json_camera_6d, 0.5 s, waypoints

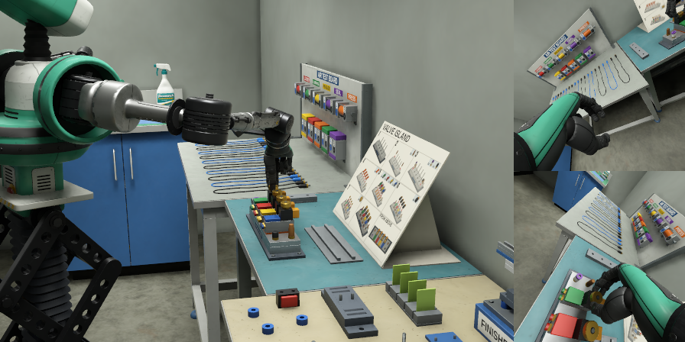R 43 38 1729, 3 97 24, 1 -24 97, 16, tips 15 29 124, 24 60 125, 6 61 125, -10 41 58, -21 41 53. L -429 -177 2045, 2 97 26, -94 11 -33, 30, tips 15 -25 124, 24 -69 125, 6 -70 125, -10 -41 66, -21 -39 59. Base. Camera 582, -2 -97 -25
{"right": {"position": [0.043, 0.038, 1.729], "rotation": [-1.000, 0.021, 0.020, 0.015, -0.238, 0.971], "gripper": 0.016, "thumb": [0.015, 0.029, 0.124], "index": [0.024, 0.060, 0.125], "middle": [0.006, 0.061, 0.125], "ring": [-0.010, 0.041, 0.058], "little": [-0.021, 0.041, 0.053]}, "left": {"position": [-0.429, -0.177, 2.045], "rotation": [0.350, 0.233, -0.907, -0.936, 0.111, -0.333], "gripper": 0.030, "thumb": [0.015, -0.025, 0.124], "index": [0.024, -0.069, 0.125], "middle": [0.006, -0.070, 0.125], "ring": [-0.010, -0.041, 0.066], "little": [-0.021, -0.039, 0.059]}, "base": [0.000, 0.000, 0.000]}

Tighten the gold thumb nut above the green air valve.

{"right": {"position": [0.047, 0.038, 1.729], "rotation": [-0.656, -0.163, 0.737, 0.754, -0.178, 0.632], "gripper": 0.001, "thumb": [0.017, 0.054, 0.115], "index": [0.021, 0.047, 0.121], "middle": [0.005, 0.048, 0.120], "ring": [-0.011, 0.042, 0.056], "little": [-0.021, 0.042, 0.051]}, "left": {"position": [-0.428, -0.177, 2.045], "rotation": [0.350, 0.233, -0.907, -0.936, 0.110, -0.333], "gripper": 0.030, "thumb": [0.015, -0.024, 0.125], "index": [0.024, -0.069, 0.125], "middle": [0.006, -0.070, 0.125], "ring": [-0.010, -0.041, 0.066], "little": [-0.021, -0.039, 0.060]}, "base": [0.000, 0.000, 0.000]}
